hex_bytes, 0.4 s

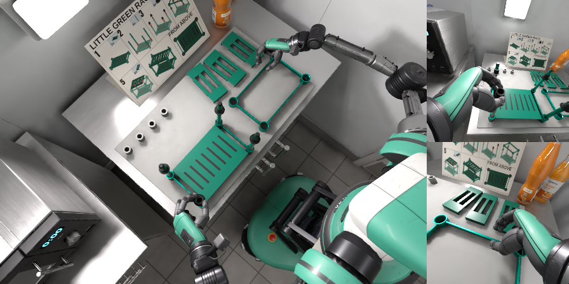R 192 1004 573, -29 90 -33, -75 0 66, 28, tips 15 26 124, 24 68 125, 6 68 125, -10 41 66, -21 39 59. L -42 825 50, 27 69 67, 91 4 -42, 18, tips 15 -30 124, 23 -63 125, 6 -64 125, -10 -43 56, -22 -42 51. Base. Camera 1069, 0 97 26, 100 0 0

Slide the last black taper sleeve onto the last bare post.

800800800800800800B5E8008008008008008008008008008008008008008008006AF80E940800800800F6B800800800800800800800800800800800800800800800800800800
